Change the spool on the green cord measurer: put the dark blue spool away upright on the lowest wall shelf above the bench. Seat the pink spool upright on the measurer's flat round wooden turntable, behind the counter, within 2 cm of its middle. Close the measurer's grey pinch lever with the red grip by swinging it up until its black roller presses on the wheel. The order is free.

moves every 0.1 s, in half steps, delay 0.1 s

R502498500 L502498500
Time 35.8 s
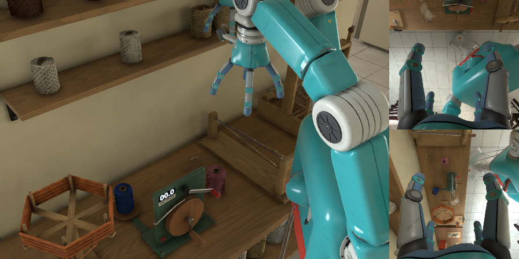C536 R533616536500600500493500400126t500427623i572500623m500572623r428500623e593599551 L536616450500600501507499600126t500573623i573500623m500427623r427500623e572594395

R502502500 L502502500e488508495
R502514500e500516500 L502514500e469524485
R500530500e500532500 L500530500e458544482
R498542500e500542502 L498542500e457556484
R498552500e501546506 L500550500e458558482
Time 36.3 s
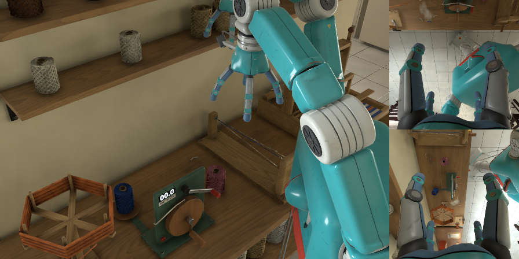C536 R533623536500600500493500400126t500427623i572500623m500572623r428500623e593605552 L536623450500600501507499600126t500573623i573500623m500427623r427500623e564603392

R500546500e500542504 L502546500e467554489
R502540500e500542502 L502540500e475552493
R502536498e498540500 L504536500e480550498
R500538500e498540500 L502536500e486546499
R500536500e496540500 L500536500e494542499
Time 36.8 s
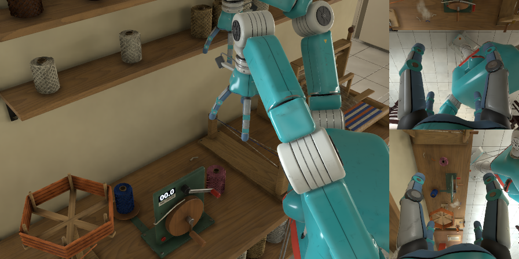C536 R532635536500600500493500400126t500427623i572500623m500572623r428500623e593617552 L536635450500600501507499600126t500573623i573500623m500427623r427500623e557617390

R500538500500500498500e496540500 L502536500e498540500
R500534500e494538497 L502532500e500540502
R500522500e495534491 L502522498e503538508
R500508500
hold
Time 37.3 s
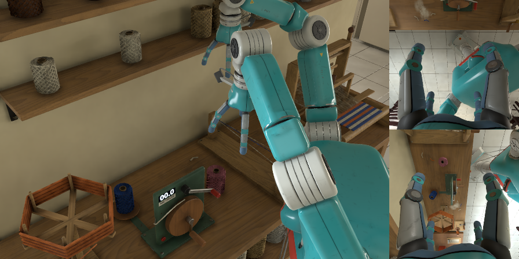C536 R532643537501600500493500400126t500427623i572500623m500572623r428500623e592626551 L536642450500600501507499600126t500573623i573500623m500427623r427500623e557626391

hold
hold
hold
R490518499500496504500e496512518
R478538498499490508500e493524535 L502498500
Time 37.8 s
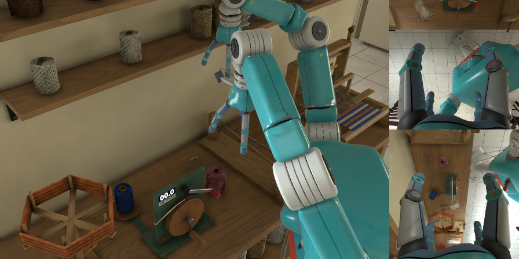C536 R532643536500600500493500400126t500427623i572500623m500572623r428500623e592625551 L536642450500600501507499600126t500573623i573500623m500427623r427500623e557626391

R466556499499486512500e485534547
R456568496498484516500e479546554
R450578495498482518500e474554558
R446586497500480520500e475556554
R444588497500480522500e482548542
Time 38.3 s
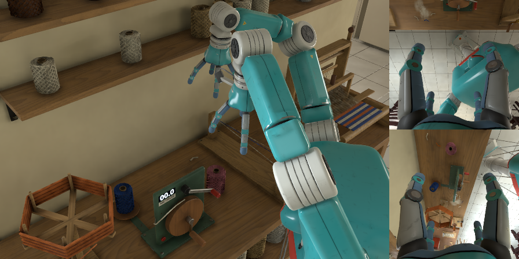C536 R519662536487599499508500400126t500427623i572500623m500572623r428500623e587636564 L536642450500600501507499600126t500573623i573500623m500427623r427500623e557626391

R444588497502478522500e489538531
R444588497504478522500e490530523
R444590497504478524500e490528521
R444590499504480524500
R444588499506480525500
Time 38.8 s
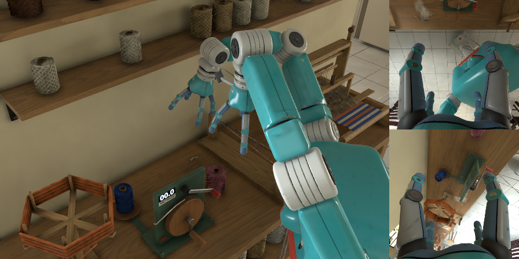C536 R501689535464593497529508405126t500427623i572500623m500572623r428500623e582647573 L536642450500600501507499600126t500573623i573500623m500427623r427500623e557626391

R442586498508478525500
R440588500509478527500
R440588502509480527500
R441588502510482525500
R441586502510482523500
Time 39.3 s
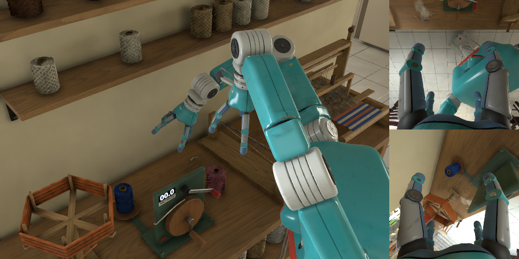C536 R483714535444583496543525413126t500427623i572500623m500572623r428500623e573654574 L536642450500600501507499600126t500573623i573500623m500427623r427500623e557626391

R441588502510482521500
R441588504510484519500
R441588504510486519500
R443588505510486517500
R445584505511486515500
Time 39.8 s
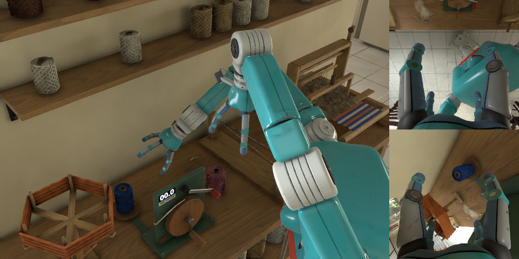C536 R468736536432573494549540423126t500427623i572500623m500572623r428500623e561663572 L536642450500600501507499600126t500573623i573500623m500427623r427500623e557626391

R449578505509488513500
R455570504509490513500e459564490
R462558502507492511500
R468548503505492509500
R476538504505494507500
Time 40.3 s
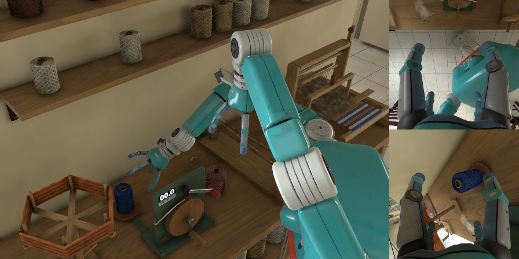C536 R454757537425566492552552432126t500427623i572500623m500572623r428500623e548683569 L536642450500600501507499600126t500573623i573500623m500427623r427500623e557626391

R482528502504496504500
R490512501
hold
hold
hold
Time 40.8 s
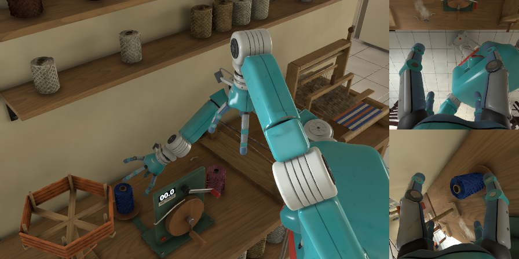C536 R451762537424565492553554434126t500427623i572500623m500572623r428500623e546687568 L536642450500600501507499600126t500573623i573500623m500427623r427500623e557626391

R502498500
hold
R494504497t500502501i496500501m500496501r504500501
R478514496502500502500t500509503i487500504m500487504r513500504
R468532495t500503501i495500502m500495502r505500502
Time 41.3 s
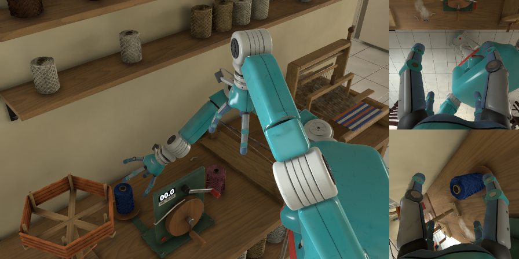C536 R450763537424564492552554434126t500428624i571500624m500571624r429500624e545688568 L536642450500600501507499600126t500573623i573500623m500427623r427500623e557626391

R466552495t500509502i487500503m500487503r513500503e471546471
R468560497t500498499i502500499m500502499r498500499e471554467
R472560497t500504501i492500501m500492501r508500501e477560470
R476554498500500502500t500495498i509500497m500509497r491500497e482564474
R480546498t500496498i508500497m500508497r492500497e488556477
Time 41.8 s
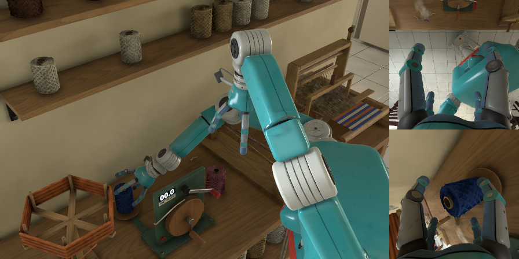C536 R440779536423564492552554434113t500435625i561500626m500561626r439500626e538704559 L536642450500600501507499600126t500573623i573500623m500427623r427500623e557626391

R486534497
R490522497
R494514499
R498504500
hold
